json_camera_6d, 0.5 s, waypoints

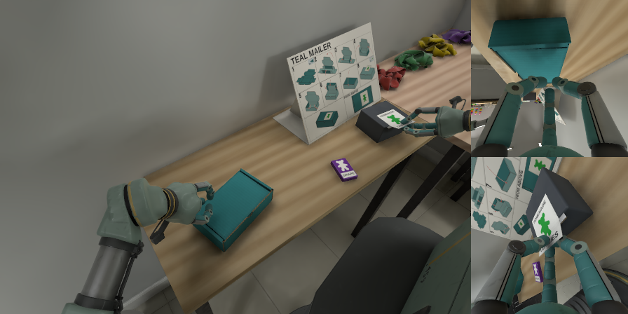R 557 -105 871, -62 -2 79, 28 92 25, 0, tips 0 -9 147, 5 3 146, -7 4 146. L -74 111 661, 41 13 90, -91 -2 42, 11, tips 0 14 147, 12 -7 147, -12 -7 146. Base. Camera 675, -4 -67 -74
{"right": {"position": [0.557, -0.105, 0.871], "rotation": [0.733, -0.379, 0.565, 0.284, 0.925, 0.253], "gripper": 0.000, "thumb": [0.000, -0.009, 0.147], "index": [0.005, 0.003, 0.146], "middle": [-0.007, 0.004, 0.146]}, "left": {"position": [-0.074, 0.111, 0.661], "rotation": [-0.076, 0.991, -0.107, -0.907, -0.025, 0.420], "gripper": 0.011, "thumb": [0.000, 0.014, 0.147], "index": [0.012, -0.007, 0.147], "middle": [-0.012, -0.007, 0.146]}, "base": [0.000, 0.000, 0.000]}

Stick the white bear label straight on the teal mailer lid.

{"right": {"position": [0.554, -0.124, 0.857], "rotation": [0.743, -0.349, 0.571, 0.313, 0.935, 0.165], "gripper": 0.000, "thumb": [0.000, 0.002, 0.141], "index": [-0.007, -0.004, 0.139], "middle": [0.006, -0.003, 0.139]}, "left": {"position": [-0.073, 0.111, 0.661], "rotation": [-0.077, 0.991, -0.106, -0.908, -0.026, 0.418], "gripper": 0.012, "thumb": [0.000, 0.014, 0.147], "index": [0.012, -0.007, 0.147], "middle": [-0.012, -0.007, 0.147]}, "base": [0.000, 0.000, -0.001]}
